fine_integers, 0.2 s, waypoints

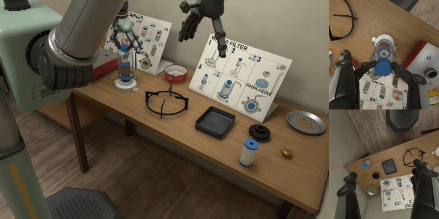R 456 -341 1231, 0 0 -100, 0 100 0, 126, tips 0 -75 145, 23 74 147, 0 74 147, -23 74 147. L 516 213 1002, 1 -1 -100, -58 81 -1, 29, tips 0 23 143, 23 -83 143, 0 -23 145, -23 -82 143. Base. Camera -125 -845 1550, 53 60 -60, 77 -64 4
45634,-34055,123083,-1,-31400,-21,12610,0,-7530,14509,2303,7362,14674,0,7362,14674,-2303,7363,14674,51581,21253,100220,-9589,29826,-162,2904,0,2325,14307,2303,-8337,14349,0,-2349,14534,-2303,-8220,14316,0,0,0

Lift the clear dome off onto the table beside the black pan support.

45656,-34021,123079,0,-31407,-15,12610,0,-7528,14510,2303,7360,14675,0,7360,14675,-2303,7360,14675,51575,21255,104630,-7622,30407,-168,1405,0,-871,12808,2303,-8870,14056,0,2351,11734,-2303,-7820,14516,-1,-3,1
